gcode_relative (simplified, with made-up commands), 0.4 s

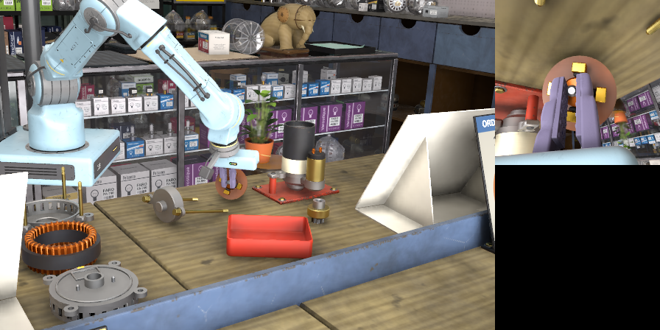R 537 -211 58, 6 29 -95, -98 19 0, 9. Base. Camera 615 -1601 527, -2 96 -29, 100 3 3

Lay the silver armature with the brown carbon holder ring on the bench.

G91 G1 X-0.5 Y-2.8 Z-8.6 A2.8 B-0.4 C0.1 S0.0
